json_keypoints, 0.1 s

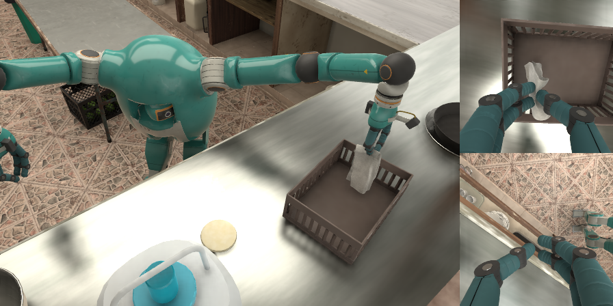R 573 -220 139, -1 0 -100, -100 3 1, 3, tips 0 -10 145, 12 10 147, -12 9 147. L 370 708 181, 6 5 -100, 83 -56 2, 0, tips 0 8 146, 12 -9 147, -12 -9 147. Camera 1063 426 816, -69 -11 -71, -15 99 0
{"right": {"points": [573.5, -219.7, 258.9, 584.0, -220.5, 138.9, 561.2, -219.8, 139.0], "thumb": [0.0, -10.4, 145.5], "index": [11.5, 9.9, 146.6], "middle": [-11.5, 9.2, 146.7]}, "left": {"points": [362.5, 702.6, 300.2, 378.2, 702.7, 180.8, 361.6, 713.9, 180.3], "thumb": [0.0, 7.8, 146.3], "index": [11.5, -9.1, 147.5], "middle": [-11.5, -8.7, 147.2]}}

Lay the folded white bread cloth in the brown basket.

{"right": {"points": [573.5, -219.8, 258.9, 584.2, -220.7, 138.9, 561.0, -219.9, 139.0], "thumb": [0.0, -10.3, 145.9], "index": [11.5, 9.6, 146.5], "middle": [-11.5, 9.5, 147.0]}, "left": {"points": [371.0, 700.7, 291.4, 384.9, 698.4, 171.8, 368.2, 709.5, 171.3], "thumb": [0.0, -2.7, 141.7], "index": [11.5, -0.6, 144.2], "middle": [-11.5, -0.6, 144.2]}}
